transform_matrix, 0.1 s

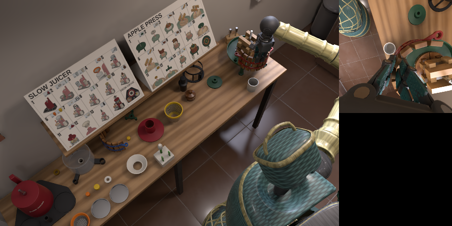R 665 -465 998, 0 1 -100, 93 -38 -1, 14. Base. Camera -47 446 2323, 45 -22 -87, -52 -85 -5
matrix: 0.378 0.926 0.000 0.665 0.926 -0.378 0.013 -0.465 0.012 -0.006 -1.000 0.998; gripper: 0.014
base: 0.000 0.000 0.000

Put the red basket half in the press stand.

matrix: 0.151 0.988 0.010 0.680 0.988 -0.151 0.003 -0.503 0.004 0.009 -1.000 1.004; gripper: 0.000
